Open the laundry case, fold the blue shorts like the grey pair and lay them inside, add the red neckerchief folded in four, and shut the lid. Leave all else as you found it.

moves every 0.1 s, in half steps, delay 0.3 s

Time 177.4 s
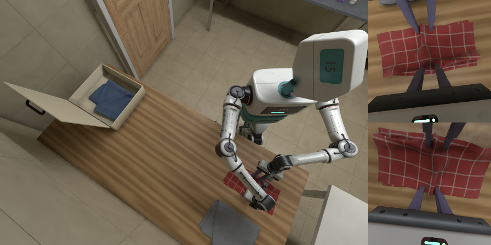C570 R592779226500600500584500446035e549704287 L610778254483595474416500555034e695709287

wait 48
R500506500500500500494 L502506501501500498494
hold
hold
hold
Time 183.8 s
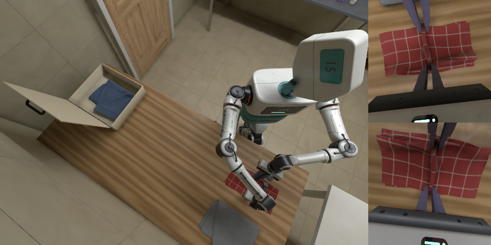C570 R592779226500600500584500445012e549704287 L610778254482595474416499555013e695709287

hold
hold
R499506502500500500495 L500506500500500500495
R499506502500500500495 L502506501500500500495
hold
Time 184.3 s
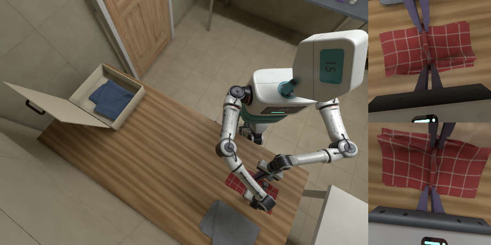C570 R592779226500600500584500445010e549704287 L610778254483595474416500555009e695709287

R497506501502500501500
hold
hold
hold
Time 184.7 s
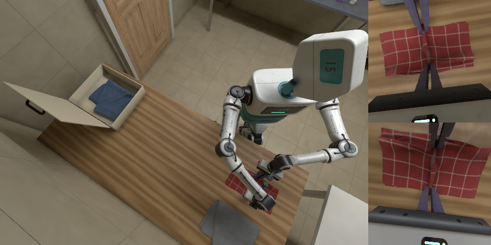C570 R592779226500600499584499445008e548704287 L610778254482595474416500555008e695709287

hold
R498502499 L503502499
R498496499 L503496499
R498486499e502482501 L502486501
R500474500e498478503 L500474500
R502462501 L500464500
R500456500 L500456500
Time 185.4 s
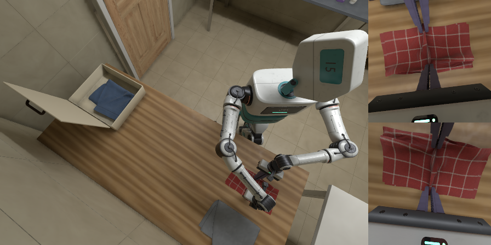C570 R592779226500600500584500445008e549703287 L610778254483595474416500555003e696709287

R500450500 L500450500
R500446500 L500446500
R499444502 L500442500
R500442500 L500442500
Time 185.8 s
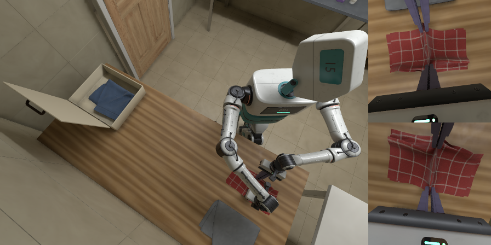C570 R592770226500600500584500445008e549698287 L610769254483595474416500555003e696703287

R500442500 L500442500
R500442500e509468505 L500444500
R500444500 L500444500
R500444500 L500444500
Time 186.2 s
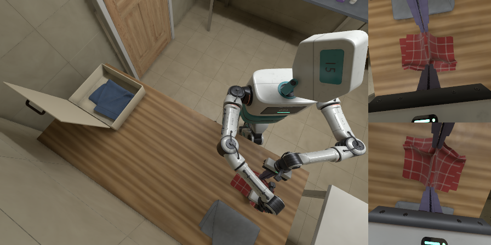C570 R592759226500600500584500445003e549694288 L610758254483595474416500555003e696699287

R500448500 L500448500
R500454500 L500454500
R500462500 L500462500
R500472500 L500470500
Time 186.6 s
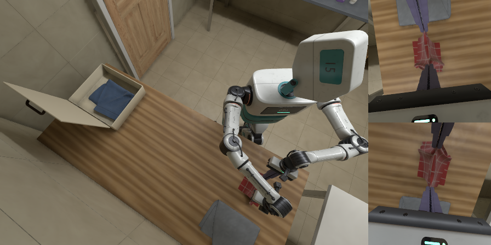C570 R592747226500600500584500445003e551688289 L611746254483595474416500555003e695693288

R500480500 L498480499
R500486500 L500488500
R500494500 L500494500
hold
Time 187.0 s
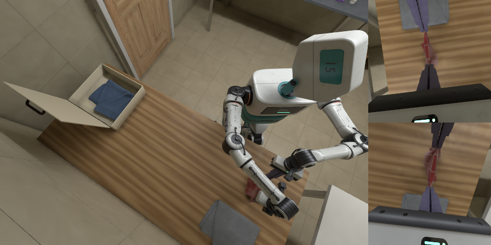C570 R592738226500600500584500445003e554684289 L610737254483595474416500555003e693688289

hold
hold
hold
R500500500
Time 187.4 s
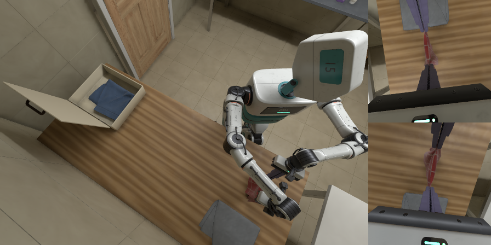C570 R592736226500600500584500445003e554684289 L610735254483595474416500555003e693687289

hold
hold
hold
hold
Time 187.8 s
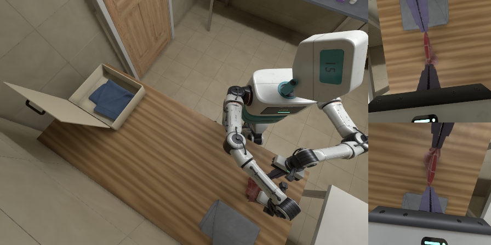C570 R592736226500600500584500445003e554684289 L610736254483595474416500555003e693687289

hold
hold
hold
hold
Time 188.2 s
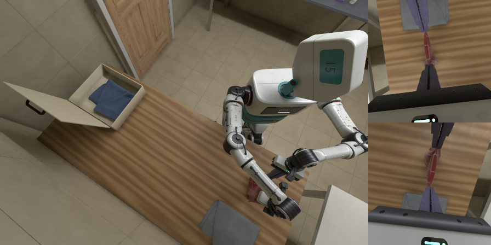C570 R592736226500600500584500445003e554684289 L610736254483595474416500555003e693687289

R500492500 L500492500
R500484500 L500484500
R500474500 L500474500
R500470500 L500470500
R500474500 L500474500
R500480500 L500480500
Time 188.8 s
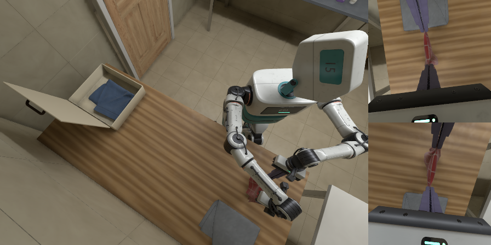C570 R592734226500600500584500445003e554683289 L610733254483595474416500555003e693687289

R500490500
hold
L500500500
hold
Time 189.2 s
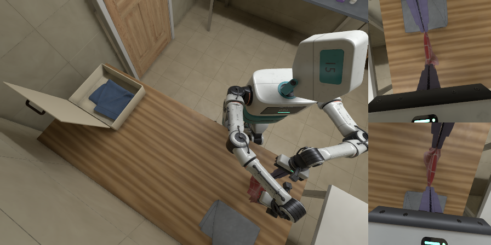C570 R592729226500600500584500445003e557681290 L610728254483595474416500555003e692684290

hold
R497492501498504499500 L501492498499504497500
R492484502496508495500e477486508 L502484497497510494500
R484472507493516492500e458482513 L500474496493516492500
R479464509492522489500e448482519 L498466495492520491500
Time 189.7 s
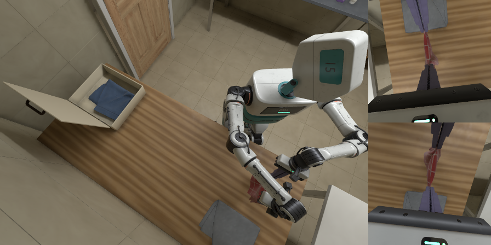C570 R592729226500600500584500445003e557681290 L610728254483595474416500555003e692684290

R476464510492524486500 L498462492491524488500
R474466510489526487500 L496464491489526487500
R471468511489526487500 L492468489488526489500
R470468513488526489500 L490470490488526489500
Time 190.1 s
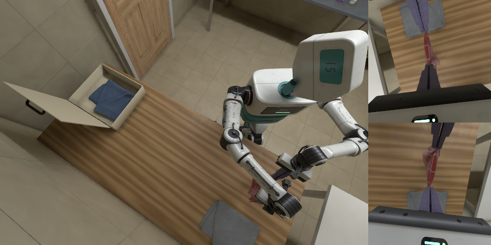C570 R588722228506600494575491435003e549677293 L610722253486595472424508565003e690680291

R470474513490526490500 L488472489487526490500
R468474512489526491500 L485476489487526490500
R465478513489526491500 L485478487487526490500
R464478514487526490500 L482478487486526492500
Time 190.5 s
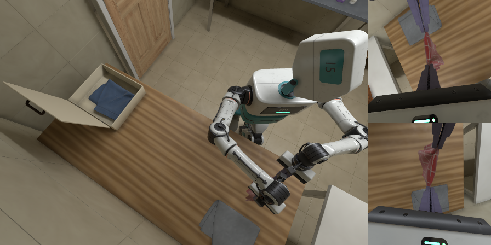C570 R582716230513598483560479423003e535676299 L609715251488593466440521577003e686676293

R463480516486526492500 L477480487483526493500
R463482513485524494500e449500545 L475482488483526493500
R461486512485524494500 L473486487483524493500
R461488512485522494500 L471488486484522496500
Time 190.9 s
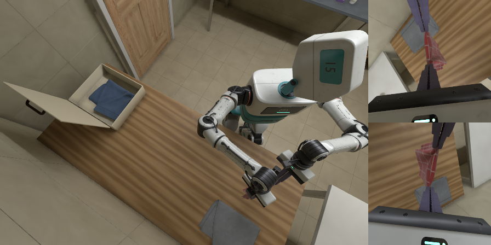C570 R575711233515594471542467415002e524676307 L605710248486590459458532585003e683673294

R469492510489518496500 L476492489489518496500
R480494507492512498500 L483494493490512497500
R492498502497506498500
hold
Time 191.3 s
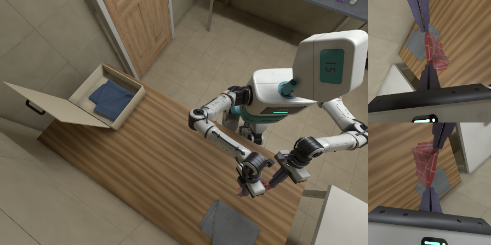C570 R566708236512590457525456414002e513677316 L599707246482585451475544586003e681672295

R500500500
L500500500500502500500
hold
hold
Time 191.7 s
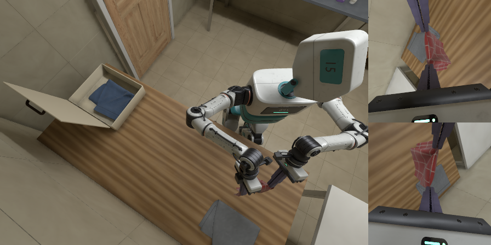C570 R565707237512588455521453414002e511678319 L597706245481584449478547586003e680672295

hold
hold
hold
hold
hold
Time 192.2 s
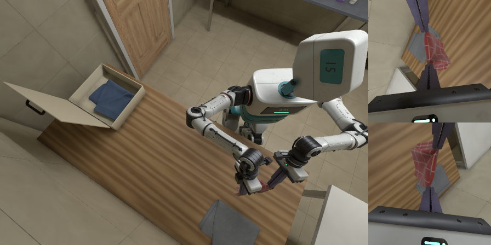C570 R565707237512588455521453414002e511678319 L597706245481584449479547586003e680672295

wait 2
B498500501
B493500503
B485500507
B477500510
R501498503497500501500 B469500514
B462499517
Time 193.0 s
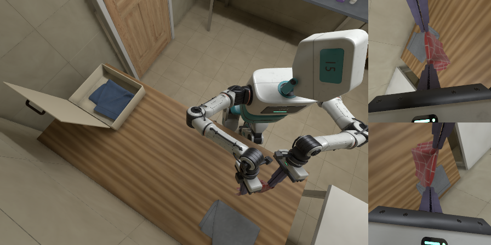C570 R566707239512589455522454414002e511678320 L599707247481584449478547586003e681672299

B455499519
B449499522
L502498501 B444499525
B440498527
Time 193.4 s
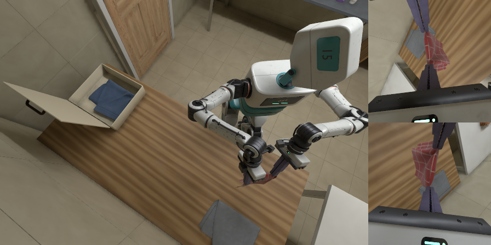C570 R571707250514588455526453416002e513678327 L603706260483584448475547585003e683672311

R500500500 B436498528
R500500500 B433498529
L499500502500498500500 B431498531
B429498531
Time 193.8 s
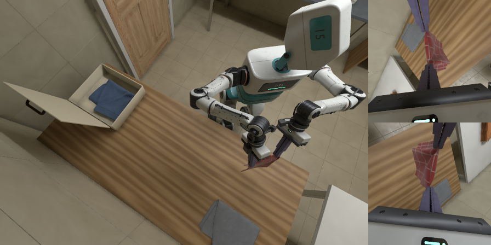C570 R580707271517588456532453418002e515678343 L611706283487584447468547582003e687672340

L500500500 B429498531
B430498531
B432498531
B434498529
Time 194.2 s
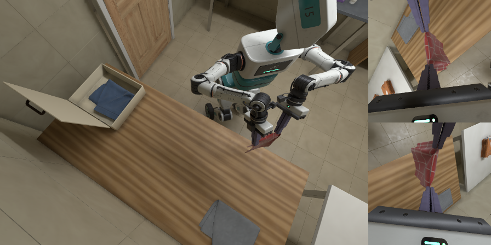C570 R587707297521588458540453421002e517678363 L617706312492584446460547579003e687672375

B437499528
B441499526
B446499524
B452499521
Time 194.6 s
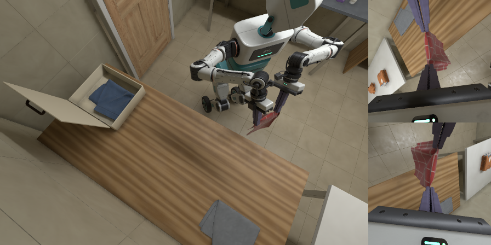C570 R593707324525588460547453425002e516678382 L621706341497584446453547575003e685672411

B458499518
R498500499 L499502497 B464499516
B472500513
B480500509
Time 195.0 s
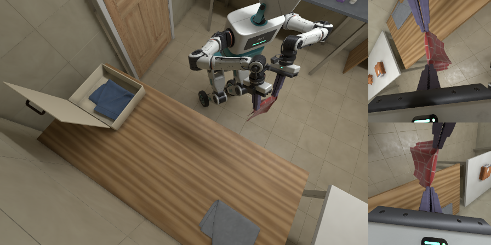C570 R595707344528588461552453429002e515678398 L623706364501584445448547571003e681672439

B487500505
hold
L500500500 B499500497
B501500489
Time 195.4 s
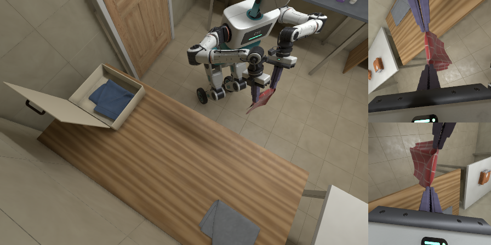C570 R596707354529588462554453431002e513678407 L622706375503584446446547569003e678672453

B500500481
B500500474
R497500501 L497500501 B500500467
L498500499500502500500 B500500459
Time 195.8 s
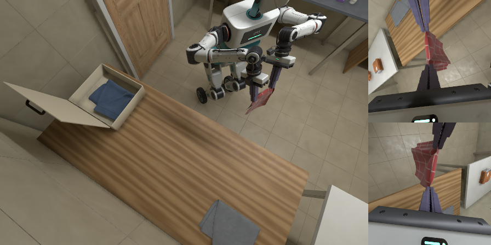C570 R593707355528588462553453429002e512678409 L620706375502584446447547571003e677672454

B499500452
B499500446
B500500441
R498500499 L497500501 B500500436
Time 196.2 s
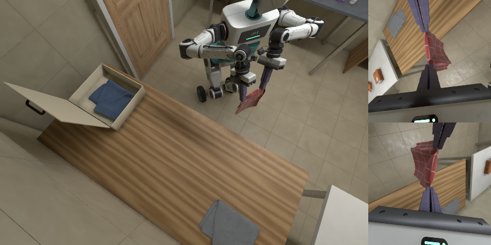C570 R576707356524588459545453424002e502678417 L605706373496584446456547576003e671672446

B500500431
B500500426
R499500502 B500500423
B500500421
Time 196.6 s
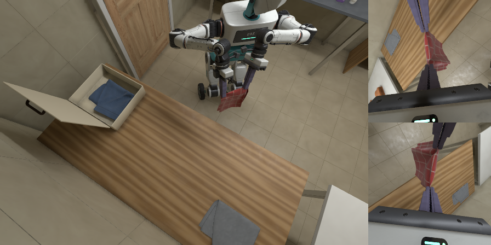C570 R544707364515588455528453416002e484678442 L576706375484584448473547584003e655672431

B500500419
B500500417
B500500417
B500500417
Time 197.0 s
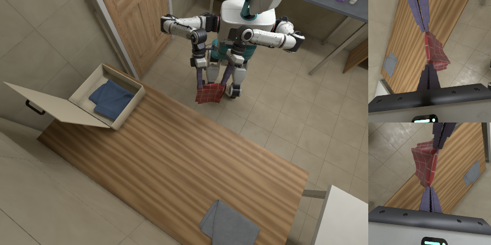C570 R515707379505588453510453413002e474678463 L549706382474584452491547588003e641672422

B500500418
B500500420
B500500423
B500500425
